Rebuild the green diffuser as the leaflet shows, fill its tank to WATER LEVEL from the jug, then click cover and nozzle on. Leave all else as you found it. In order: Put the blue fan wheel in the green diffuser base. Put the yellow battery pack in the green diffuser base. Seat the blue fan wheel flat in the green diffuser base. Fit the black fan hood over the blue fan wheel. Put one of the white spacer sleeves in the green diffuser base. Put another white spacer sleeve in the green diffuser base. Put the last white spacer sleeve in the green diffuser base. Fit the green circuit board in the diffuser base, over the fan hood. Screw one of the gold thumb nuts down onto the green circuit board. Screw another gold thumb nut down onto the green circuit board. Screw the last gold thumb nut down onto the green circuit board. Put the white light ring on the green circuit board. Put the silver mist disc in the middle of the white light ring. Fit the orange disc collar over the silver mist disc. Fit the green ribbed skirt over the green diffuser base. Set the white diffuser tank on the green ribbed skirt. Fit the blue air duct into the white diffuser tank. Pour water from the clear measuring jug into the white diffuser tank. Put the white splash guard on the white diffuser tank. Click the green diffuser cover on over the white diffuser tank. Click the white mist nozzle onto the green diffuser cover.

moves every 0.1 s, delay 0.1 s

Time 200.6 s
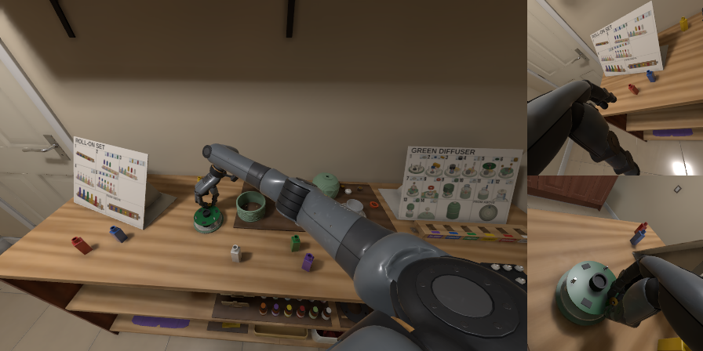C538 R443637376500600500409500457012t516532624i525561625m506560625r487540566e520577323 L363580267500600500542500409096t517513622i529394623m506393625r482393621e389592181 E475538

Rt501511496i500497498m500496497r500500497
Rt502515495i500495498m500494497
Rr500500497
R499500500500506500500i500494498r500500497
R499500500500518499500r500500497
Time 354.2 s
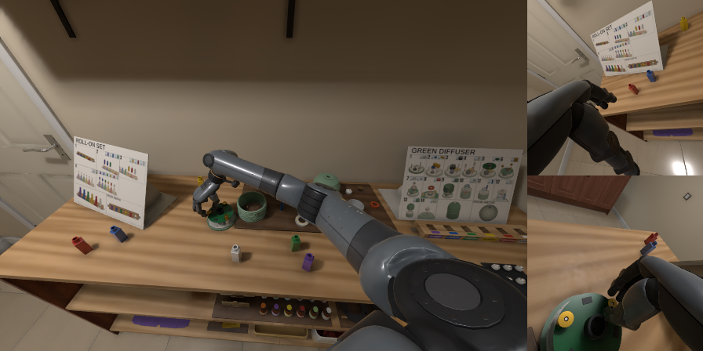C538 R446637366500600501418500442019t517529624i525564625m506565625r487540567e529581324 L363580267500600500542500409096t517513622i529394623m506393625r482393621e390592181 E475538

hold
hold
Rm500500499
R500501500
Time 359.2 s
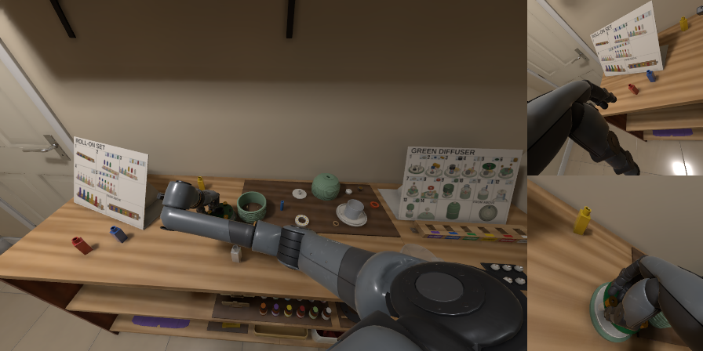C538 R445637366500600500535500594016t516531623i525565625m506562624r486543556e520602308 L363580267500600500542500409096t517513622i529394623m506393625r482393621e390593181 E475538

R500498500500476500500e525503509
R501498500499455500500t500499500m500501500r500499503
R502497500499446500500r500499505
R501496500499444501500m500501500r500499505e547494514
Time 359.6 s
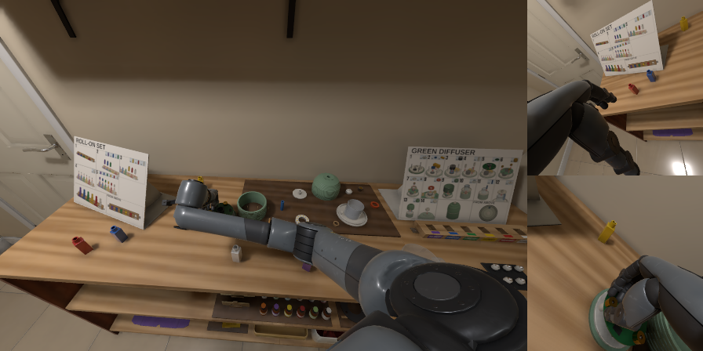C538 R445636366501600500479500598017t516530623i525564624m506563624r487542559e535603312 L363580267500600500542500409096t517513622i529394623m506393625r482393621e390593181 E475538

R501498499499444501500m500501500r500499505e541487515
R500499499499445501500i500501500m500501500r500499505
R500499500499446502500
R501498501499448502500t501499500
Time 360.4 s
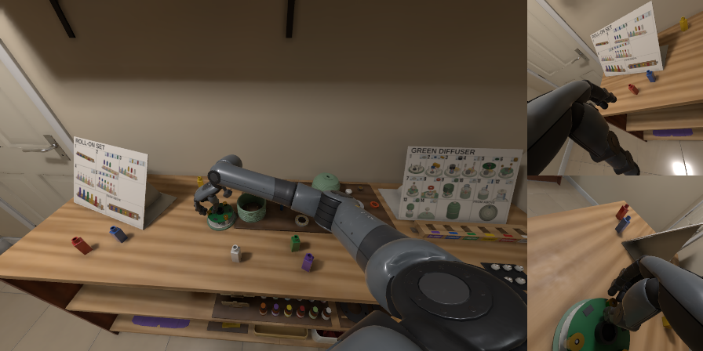C538 R446636366501600501401502484018t518530623i525565624m506564624r487540566e545588323 L363580267500600500542500409096t517513622i529394623m506393625r482393621e389593181 E475538

R500501501499459501500
R500502500499477501500
R500502499
hold
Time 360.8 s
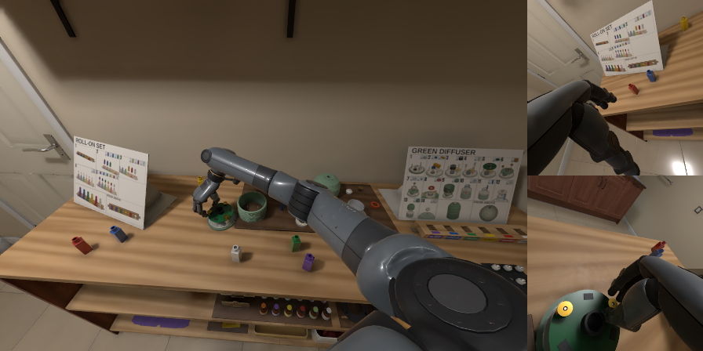C538 R446637366500600500420500440019t517529623i525565625m506564624r487540566e528580324 L363580267500600500542500409096t517513622i529394623m506393625r482393621e390593181 E475538

hold
hold
hold
R500500502
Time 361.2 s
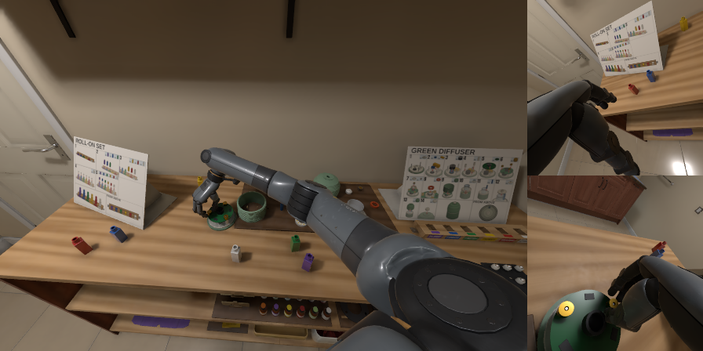C538 R445637366500600500420500440019t517529623i525565625m506564624r487540566e527580324 L363580267500600500542500409096t517513622i529394623m506393625r482393621e390593181 E475538

R500500504
hold
hold
hold
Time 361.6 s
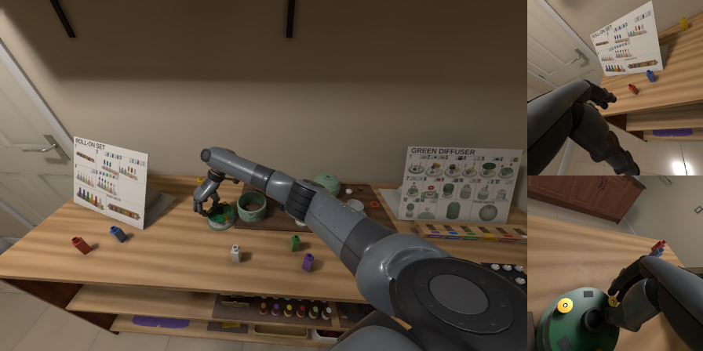C538 R445637367500600500420500440019t517529623i525565625m506564624r487540566e526579324 L363580267500600500542500409096t517513622i529394623m506393625r482393621e390593181 E475538

Rt500504500i500496500m500495500
hold
Ri500495500m500495500
R500500500t500503500i500501500m500495500
Rt500499500i500501500m500495500
Ri500498500m500499500
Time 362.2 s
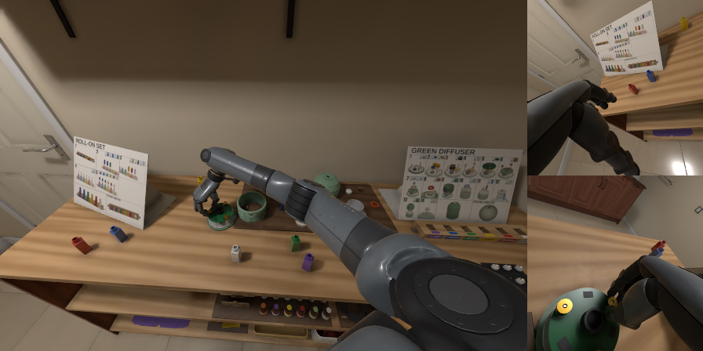C538 R445637367500600500420500440012t517532623i525563625m506558625r487540566e526579324 L363580267500600500542500409096t517513622i529394623m506393625r482393621e390593181 E475538

Rt501505499i500495499m500498499r500500499
Rt501507498i500494499m500497498r500500497
R500500501501510500500t500506499i500496499m500498499
R500500500501529500500t500506498i500495498m500497498r500500497
R501501499500543500500t501507498r500500497
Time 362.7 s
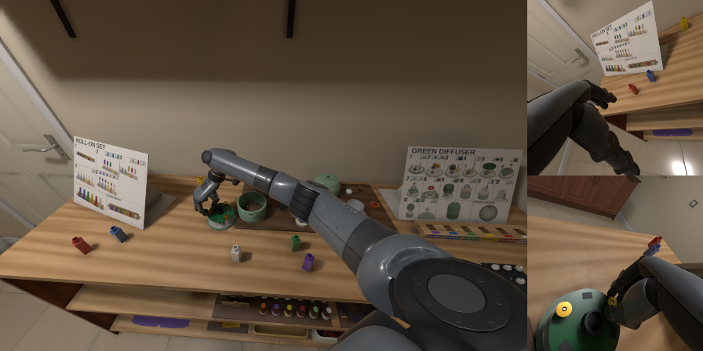C538 R445637367501600501409501458010t516533623i525561625m506557624r487540563e534583324 L363580267500600500542500409096t517513622i529394623m506393625r482393621e390593181 E475538

R501501498500548500500t502509497i500495498m500497498e542528490
R501501498500550500500t502510497i499494498m500496498r500500497
R500501498500551500500t502511497i499493498m500495498e519526484
R499501498501551500500r500501497
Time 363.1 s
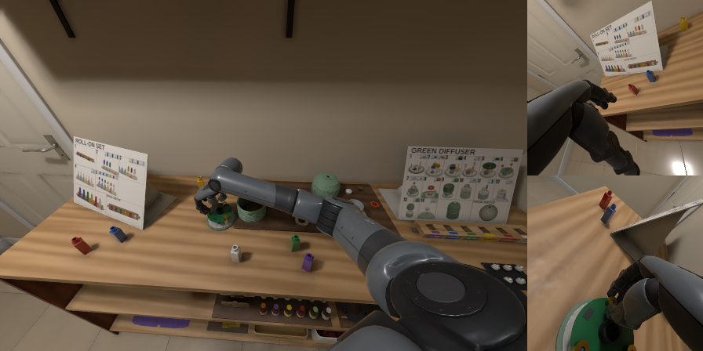C538 R445637367501600499405501532009t516534623i525561624m506558624r487541560e548594319 L363580267500600500542500409096t517513622i529394623m506393625r482393621e389593181 E475538

R499501499501552500500
R499501499501554499500r500501498
R499501499501556499500
R499501500501557499500
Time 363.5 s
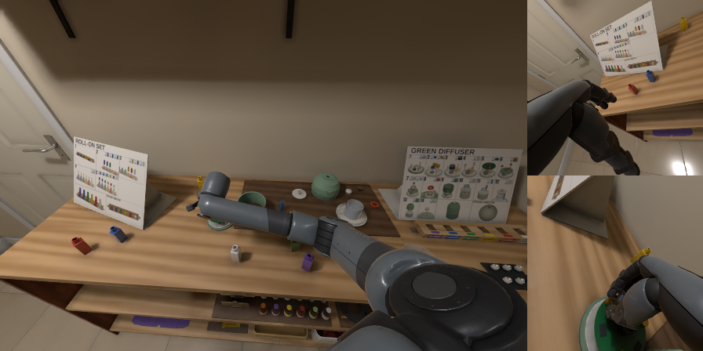C538 R445637367500600499458501591009t516534623i525561624m506557624r487542557e540603312 L363580267500600500542500409096t517513622i529394623m506393625r482393621e389593181 E475538

R499501500501557499500t503511497r500501499e452501489
R499500500501555498500e449490492
R500500500501539498500
R500500500501516498500
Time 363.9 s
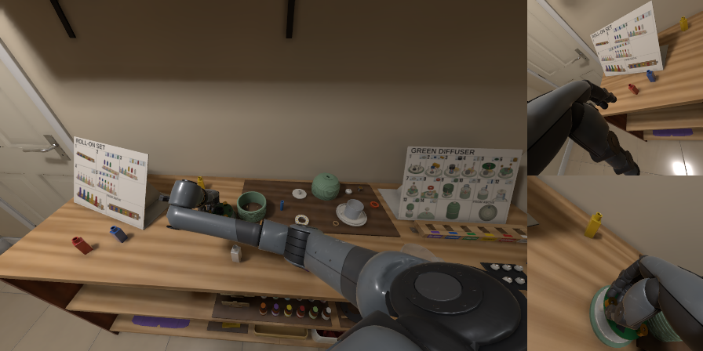C538 R445637367499600500527500596009t516534623i525561624m506557624r486543557e525603309 L363580267500600500542500409096t517513622i529394623m506393625r482393621e390593181 E475538

R501500500500504499500
hold
Rt502510497m500496498
Rt501505498i500497499m500499499
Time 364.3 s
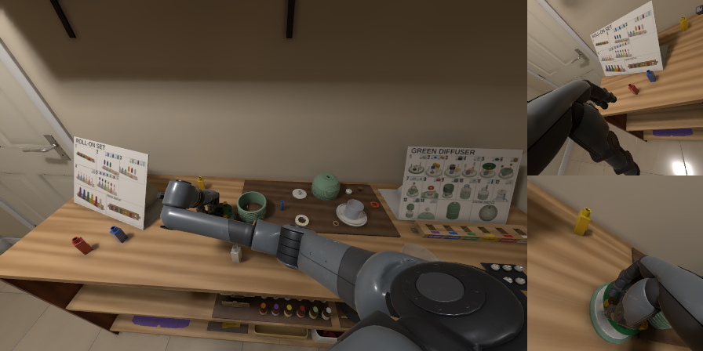C538 R445637367500600500535500594009t517534623i525561624m506557624r486543557e520601308 L363580267500600500542500409096t517513622i529394623m506393625r482393621e390593181 E475538

Rt499500500i500501500m500501500
Rt500499500m500501500
Rt500498500i500502500m500502500
Rt500498500i500502500m500503500
Rt500498500i500503500m500503500
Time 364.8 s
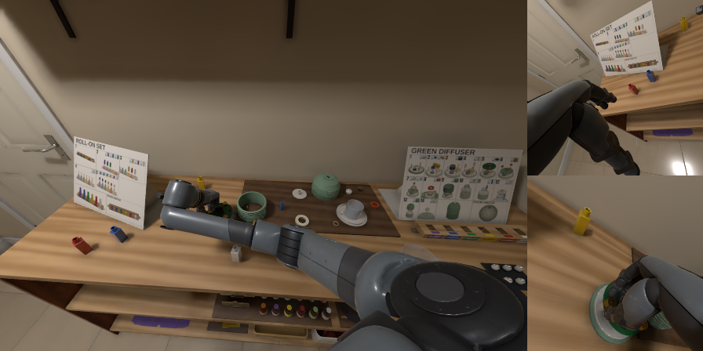C538 R445637367500600500535500594014t516531623i525563625m506559624r486543557e520601308 L363580267500600500542500409096t517513622i529394623m506393625r482393621e390593181 E475538

Ri500502500
Ri500500499
Ri500499500
R500499500500499500500
R500498500500483500500
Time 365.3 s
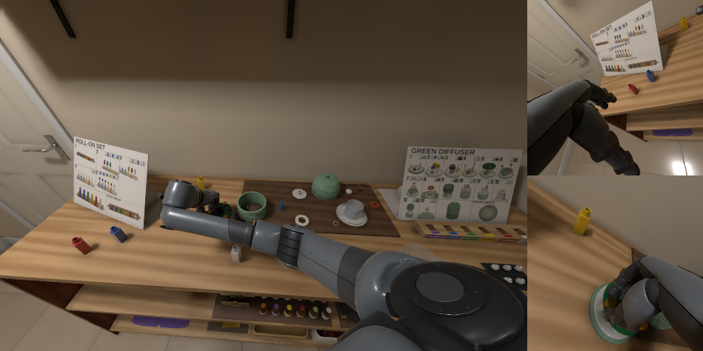C538 R445637367500600500535500594016t516530623i525564624m506561624r486543557e520601308 L363580267500600500542500409096t517513622i529394623m506393625r482393621e390593181 E475538

R500497500500460500500e540506511
R501497500499448501500m500503500r500498504
R502497500499444501500r500498506
R501497500499443501500i500501500r500498507e543490514
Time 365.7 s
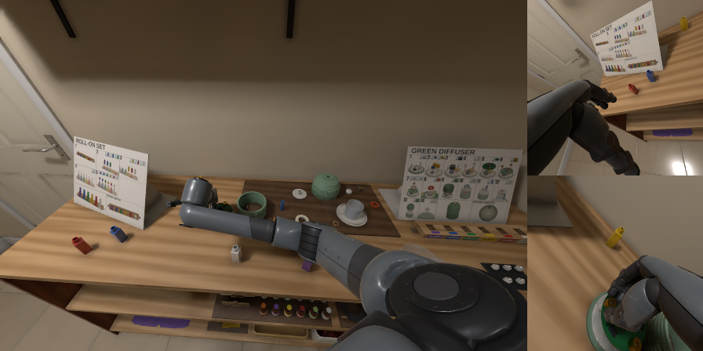C538 R445636367501600500465500594017t516530623i525564625m506563624r487541560e538602313 L363580267500600500542500409096t517513622i529394623m506393625r482393621e389593181 E475538

R500499499499444501500r500500506
R500499500499446501500r500500504
R501499501499447501500
R501498502499449502500
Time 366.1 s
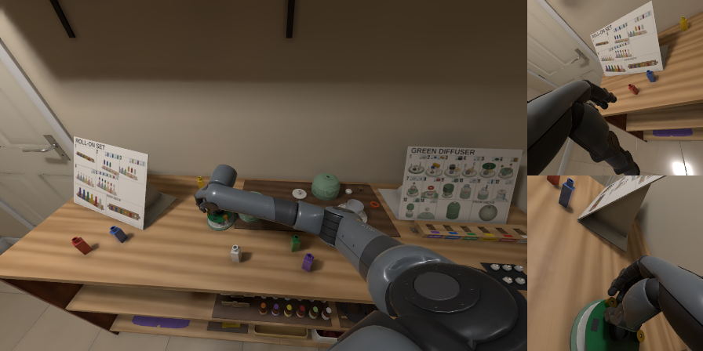C538 R445636367502600500407502537018t516530623i525565625m506564624r487540566e548594320 L363580267500600500542500409096t517513622i529394623m506393625r482393621e390593181 E475538

R500498502499450502500r500500501
R499498501499450501500
R499499501499452501500t500498501m500501501
R500501502499455501500
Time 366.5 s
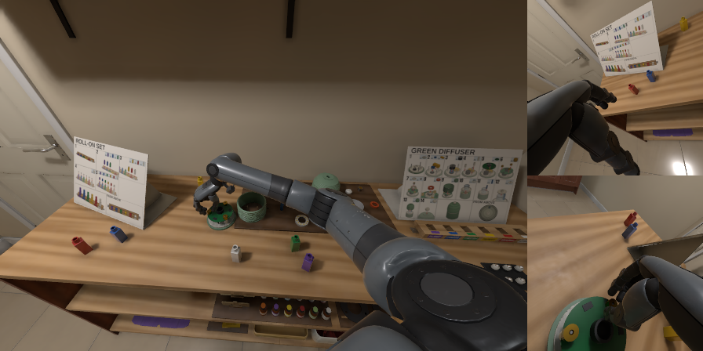C538 R445636367501600501404501472017t517531623i525565625m506564624r487540567e541586324 L363580267500600500542500409096t517513622i529394623m506393625r482393621e389593181 E475538

R500502500499470500500
R500503499499489500500t500498500
Rt500500499
hold
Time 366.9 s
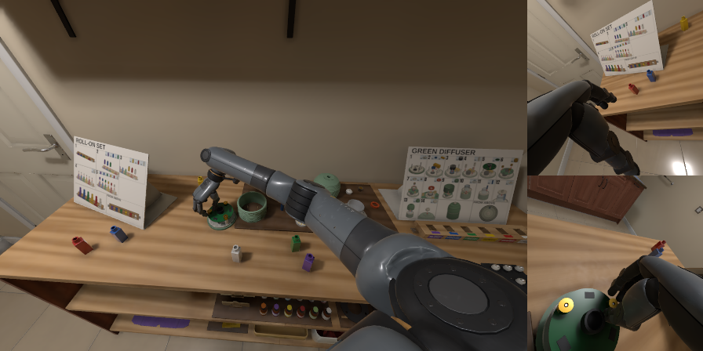C538 R445637367500600500420500440020t517529624i525565625m506565625r487540567e526580324 L363580267500600500542500409096t517513622i529394623m506393625r482393621e390593181 E475538

hold
Rt500499501
hold
R500500501
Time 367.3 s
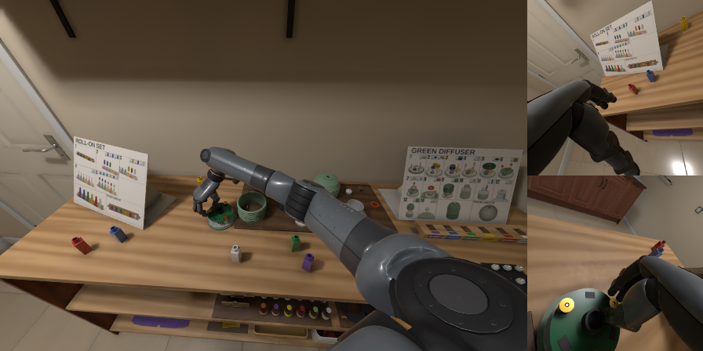C538 R445637367500600500420500440019t517529623i525565625m506565625r487540567e526580324 L363580267500600500542500409096t517513622i529394623m506393625r482393621e390593181 E475538

R499500503
hold
hold
hold
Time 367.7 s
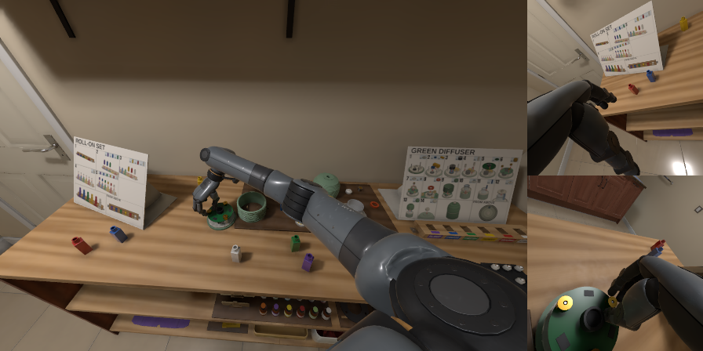C538 R445637368500600500420500440020t517529624i525565625m506565625r487540567e524579324 L363580267500600500542500409096t517513622i529394623m506393625r482393621e390593181 E475538

hold
Rt500506500i500496500m500495500
Ri500495500m500494500
Rt500507500i500495500m500494500
Rt500501500i500499500m500494500
